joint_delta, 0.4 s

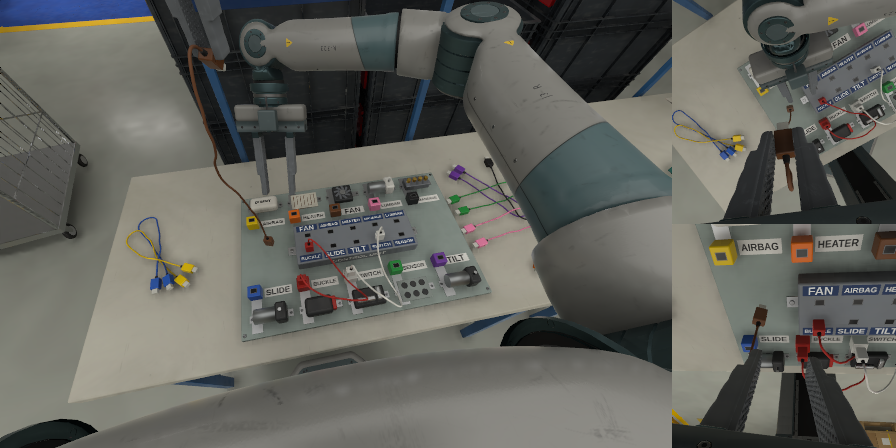R joints 91 11 -97 79 -57 90 78, 523 36 190, -52 10 -85, -20 -98 1, 46. L joints 140 21 -116 97 -45 82 39, 532 75 473, 1 0 -100, -39 -92 0, 19. Torso joints 795. Base. Head -11 57. Camera 125 -13 644, 53 -10 -84, -19 -98 0

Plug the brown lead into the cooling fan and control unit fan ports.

R459445482431474454505500 L471503482546472451531481 B500500500
